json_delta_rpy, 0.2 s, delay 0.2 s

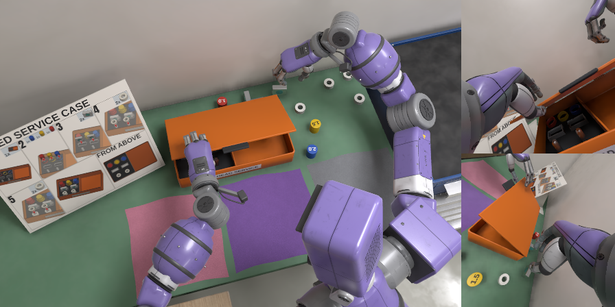R 589 -281 179, 8 -5 -100, 56 83 0, 32, tips 15 23 124, 24 70 125, 6 70 125, -10 40 66. L 594 39 162, 57 -27 -78, -70 33 -63, 21, tips 15 -29 124, 21 -65 126, 4 -65 125, -12 -65 121. Base. Camera 114 297 1300, 33 -25 -91, -64 -77 -3

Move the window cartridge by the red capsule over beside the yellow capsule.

{"right": {"position": {"x": 19.4, "y": 14.4, "z": -12.7}, "rotation": {"roll": -0.2, "pitch": -0.6, "yaw": 1.4}, "grip": 0.35}, "left": {"grip": 0.20}}
